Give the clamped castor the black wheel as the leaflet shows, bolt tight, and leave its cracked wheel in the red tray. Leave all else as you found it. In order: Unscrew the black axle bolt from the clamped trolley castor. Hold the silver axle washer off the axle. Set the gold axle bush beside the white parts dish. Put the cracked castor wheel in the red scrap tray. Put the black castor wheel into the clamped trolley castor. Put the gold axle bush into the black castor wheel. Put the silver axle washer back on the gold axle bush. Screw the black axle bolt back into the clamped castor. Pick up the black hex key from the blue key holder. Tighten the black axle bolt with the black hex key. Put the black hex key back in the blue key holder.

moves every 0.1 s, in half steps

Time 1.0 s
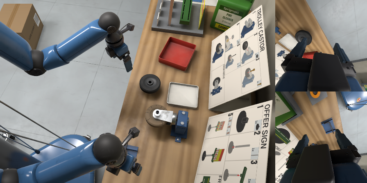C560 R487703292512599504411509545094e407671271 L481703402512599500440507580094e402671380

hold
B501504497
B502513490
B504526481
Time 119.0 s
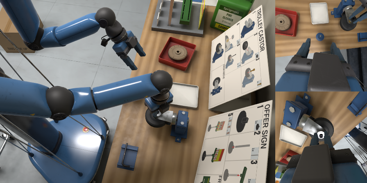C560 R517714347500600500414500448020e440649326 L499698398551582474455500411070e394675414

R500500500
R500496500 L501502494500504500500
R500490500 L506506481502510500500
R500482496499494494500 L512512461502522502500
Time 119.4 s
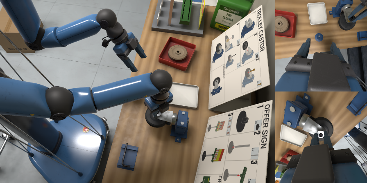C560 R517713346501600500415501448020e440649326 L500699395549582472450500414070e395675414

R493478491501484488500 L518522438504534502500
R482482482500470480500 L524528419504544502500
R473488471497454470500 L525532407502550502500
R464494464493440467500 L524532405502550504500
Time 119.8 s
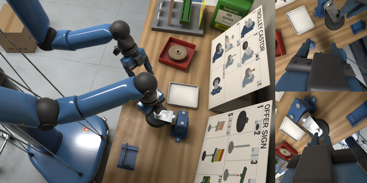C560 R513709342519598501433514427020e428660322 L506705377536584459424501435070e406675414

R459498458487432467500 L523530413502546504500
R455502456481430472500 L519522432500536502500
R453504455475430474500 L511514455500524502500
R451506455469430477500 L505508475500514500500
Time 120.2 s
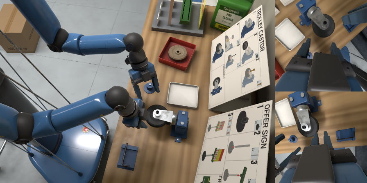C560 R503710332538593502483509402020e407670315 L509710364524585453410500456070e418673410

R449510457466430481500
R451516457463432488500
R453524457461432492500
R453530459459432494500 L500500500
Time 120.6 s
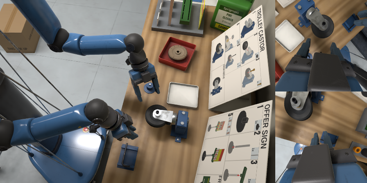C560 R492714323546589499534481408020e390674311 L509710363523585452410500457070e419673410

R453532457457434496500
R453534459456434501500
R453534459454434503500
R456532460456438503500
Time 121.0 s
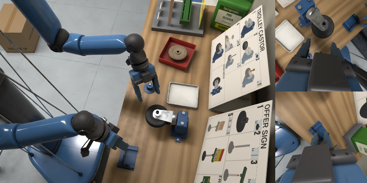C560 R482721313548587493572456446020e376675309 L509710363523585452410500457070e419673410

R458530464460442504500
R467524471468454503500
R478516480478470502500
R489508489488484501500
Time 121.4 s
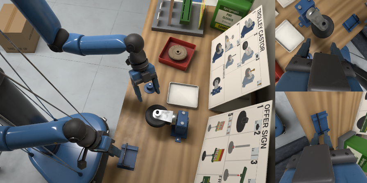C560 R476726308549587489584450480020e368675308 L509710363523585452410500456070e419673410

R496504496
hold
R498500500500500500500
hold
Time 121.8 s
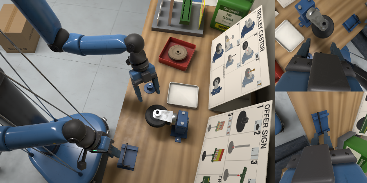C560 R476726308549587489585450482020e367674308 L509710363523585452410500456070e419673410

R500498500
R502502500
R506508499
R512518497
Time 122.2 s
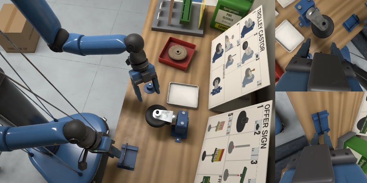C560 R476728307549587489585450482020e368675308 L509710363523585452410500456070e419673410

R518528496500498500500
R520534496
R520532496
R516528496
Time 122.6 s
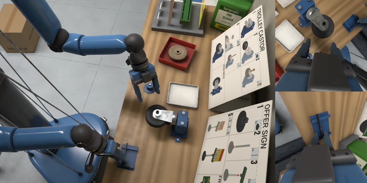C560 R481735306549587490585450482020e372675309 L509710363523585452410500456070e419673410

R514522497
R510516497
R504510500
R502504500
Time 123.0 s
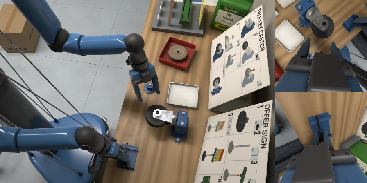C560 R483738306549587490585450482020e375675309 L509710363523585452410500456070e419673410

hold
hold
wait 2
R502502500500500500480
hold
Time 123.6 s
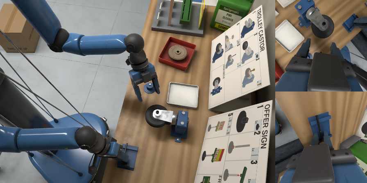C560 R483738306549587490585450482020e375675309 L509710363523585452410500456070e419673410

hold
hold
hold
hold
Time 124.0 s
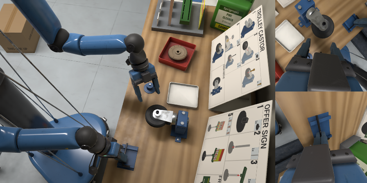C560 R483738306549587490585450482006e375675309 L509710363523585452410500456070e419673410

R498498500
R498492500
R502482502
R507470505508506499500
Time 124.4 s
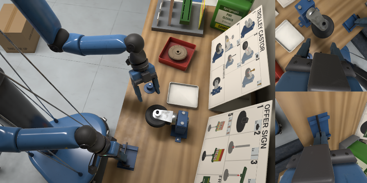C560 R483736306549587490585450482006e375675309 L509710363523585452410500456070e419673410

R513458513520514498500
R527452523536526496500
R538450534550536495500
R545448542560542498500
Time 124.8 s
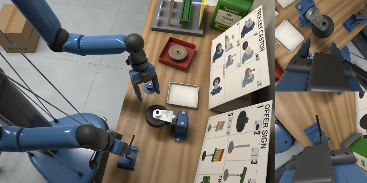C560 R489725312551586505576458449006e378675309 L509710363523585452410500456070e419673410

R549446545566544501500
R551446545569542505500
R549446545569540509500
R549448549570538515500
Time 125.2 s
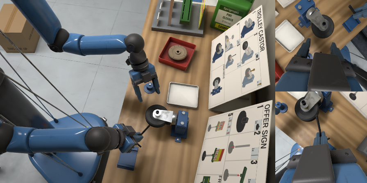C560 R500713322552579532554499416006e389675308 L509710363523585452410500456070e419673410

R552452551571534523500
R554460551570530531500
R556468551566528537500
R554472553563524544500
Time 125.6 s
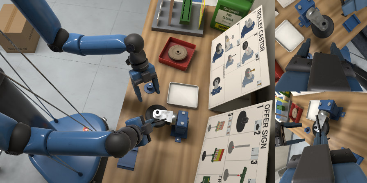C560 R512705334544567559527553420006e404671307 L509710363523585452410501456070e419673410

R552474551561520548500
R547478547556518551500
R542484540547516547500
R529494531536510538500
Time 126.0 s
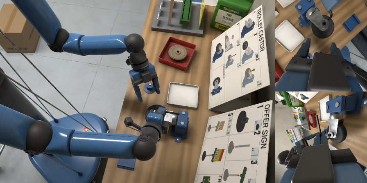C560 R522701344531554579492584446006e423663305 L509710363523585452410500456070e419673410

R518506520523506526500
R507512509509504513500
R500510502502502504500
R500504500
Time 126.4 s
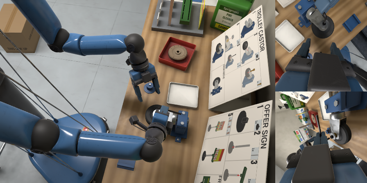C560 R524703346528550582483587453006e429660304 L509710363523585452410500456070e419673410

hold
hold
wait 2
R498500500
R498502500
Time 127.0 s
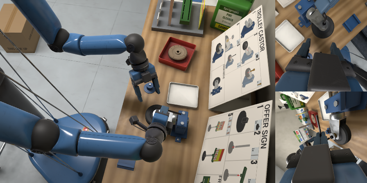C560 R524703346528550582484586452006e429660304 L509710363523585452410500456070e419673410

hold
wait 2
R500500500
R498502500
R498504502
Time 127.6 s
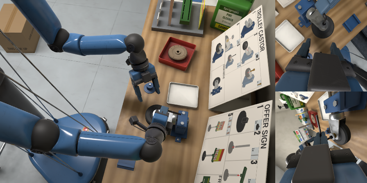C560 R524704346528550582484586452006e429660304 L509710363523585452410500456070e419673410

R498506502
hold
R500504500
R500502498498498500500
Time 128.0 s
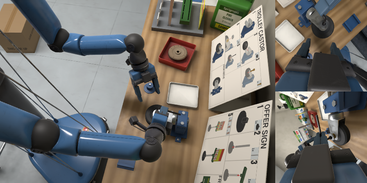C560 R524705346528550582484586452006e429660305 L509710363523585452410500456070e419673410

R502500498
R502500498500502500500
R500502498500506500500
R498502498500510500500
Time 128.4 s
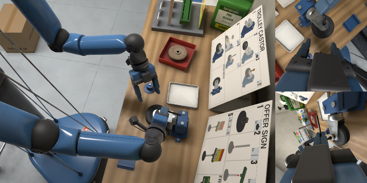C560 R524705345530551581482586453006e429660304 L509710363523585452410500456070e419673410

R498502498500516500500
R498502496500522500500
R495502494500526500500
R495502494500526500500
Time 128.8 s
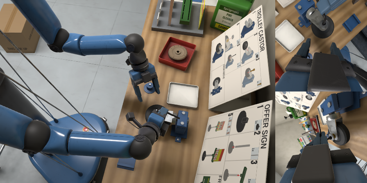C560 R524705344543550575475586457006e420665306 L509710363523585452410500457070e419673410

R496504496498520500500
R498504500498504500500
R500506504500488500500
R502506504500486500500
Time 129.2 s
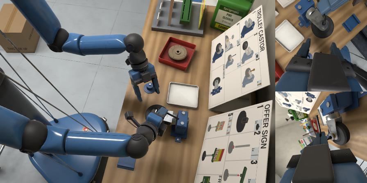C560 R523705344544550575475587457006e418666306 L509710363524585452410501456070e419673410

R502508502498490500500
hold
hold
hold
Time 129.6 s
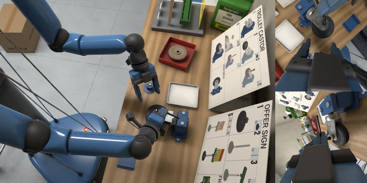C560 R524706345541551576476586455006e420665306 L509710363523585452410500456070e419673410

R500500498500500500521
hold
hold
hold
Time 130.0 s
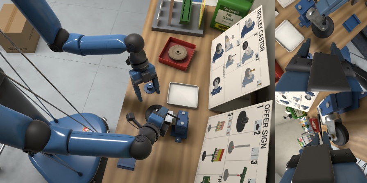C560 R524706344541551576476586456023e421665306 L509710363523585452410500456070e419673410

hold
hold
R502500500496500500500 L497498506500496500500
R508502499492500505500 L494494519500490500500
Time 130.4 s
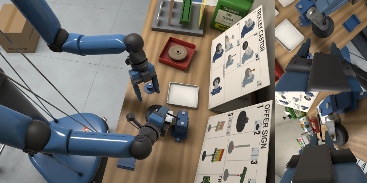C560 R524707344541552575475585454027e421665306 L509710364524585453411500455070e418673410

R519504494483500510500 L490486537500480498500
R531506489471500515500 L484476560498470498500
R535508486466498518500 L478470581498458498500
R537510484464498520500 L473466593498450496500
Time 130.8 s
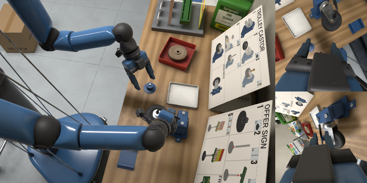C560 R531708342533571562467570437027e430659307 L505704379537584460426501433070e408675413

R531508487468500517500 L474466595498450496500
R523504490477500512500 L475468587496454498500
R511502493487500507500 L479476569496462498500
L487484548500472498500
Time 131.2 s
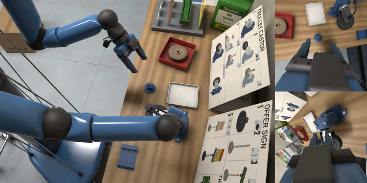C560 R535709340527582551461557428027e440651309 L500698396550582472450500413070e395675414

L493490527500484500500
hold
hold
hold
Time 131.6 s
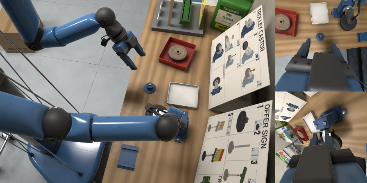C560 R535709340527582551461557428027e440651309 L499697398551582474455500411070e394675414

hold
hold
R500498500500500500474
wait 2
R500500500
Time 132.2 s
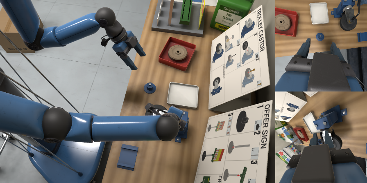C560 R535709340527582551461557428020e440651309 L499697398551582474454500411070e394675414

hold
hold
hold
R498500496500504500500
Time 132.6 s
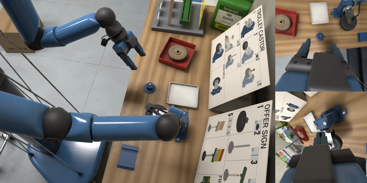C560 R535709340527582551461557428006e440651309 L499697398551582474454500411070e394675414

R495500492500512500500
R492500485500524500500
R488498479500536498500
R483500476500544500500
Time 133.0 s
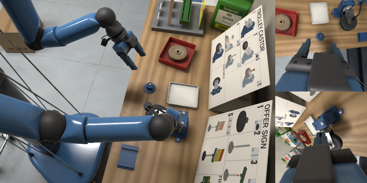C560 R534709337535582546451558435006e433657309 L499698398551582474454500411070e394675414

R479502474500548502500
R475502474500550502500
R473502477502552502500
R472504479502552504500
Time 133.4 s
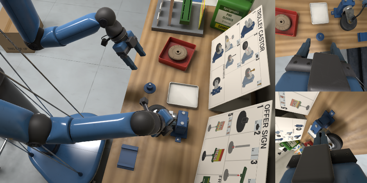C560 R530709332550581530432558456006e420665311 L499698398551582474454500411070e394675414

R468504481502552504500
R466504483502554504500
R464504486502554504500
R465506490504552504500
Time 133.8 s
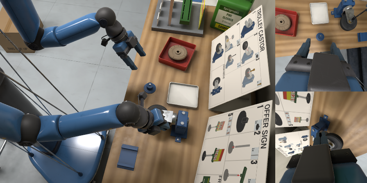C560 R524708329558581510421559483006e411669313 L499698398551582474454500411070e394675414

R463506492504550504500
R463508494504548504500
R464508498504546504500
R462508500505544506500
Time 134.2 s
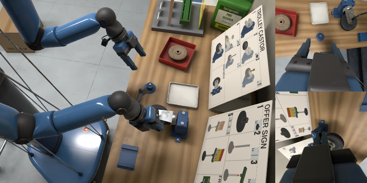C560 R519708328559580492420560509007e406671315 L500698398551582474454500411070e394675414

R462508502505542506500
R462508504504542504500
R462508506504542504500 L496498500
R463508508504538504500
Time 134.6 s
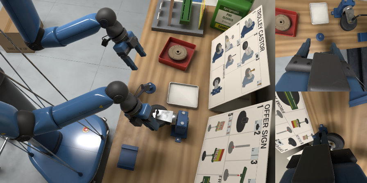C560 R514708328555580476425560530008e406670318 L500698398551582474454500411070e394675414

R465510510504534504500
R467510511506532503500
R467510513506532503500
R467510513506530503500
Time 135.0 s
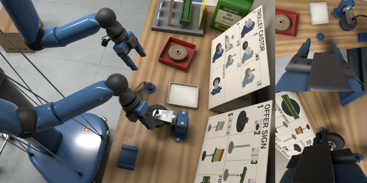C560 R511708329549580466433560544008e407670320 L500698398551582474454500411070e394675414

R469510515504528504500
R473510515505522506500
R475510513507516505500
R479510512506512503500
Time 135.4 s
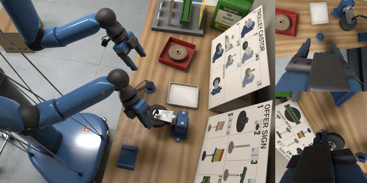C560 R509708330545580461439559552008e409669322 L500698398551582474454500411070e394675414

hold
hold
R483510510504504504518
R485510508504498504500
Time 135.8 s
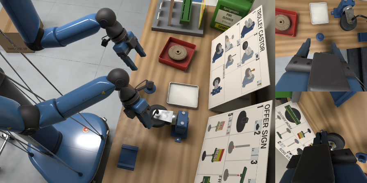C560 R508708330545580461438559552011e409669322 L500698398551582474454500411070e394675414

R490510505506490503500
R502504500504486502500
R510502495502484500500
R511502493502484500500
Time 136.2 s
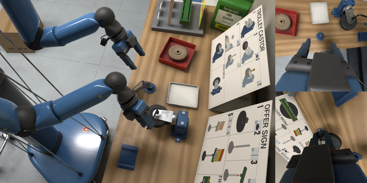C560 R508709330548581467432558545026e407670320 L499697398551582474454500411070e394675414

R507502493502490500500
R504500500500496498500
R505498508495496492500
R508496515492496485500
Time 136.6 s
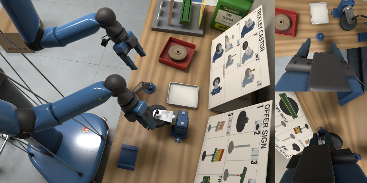C560 R510709330553579468433561541026e406670319 L499698398551582474454500411070e394675414

R515494525487494475500
R519492532481492468500
R520492534480490466500
R519492532483490468500
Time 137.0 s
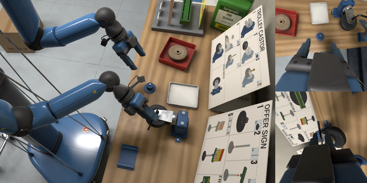C560 R514708337571560463447580528026e402671321 L499697398551582474454500411070e394675414

R515494525487492475500
R508496515490496483500
R503498508
R500498502
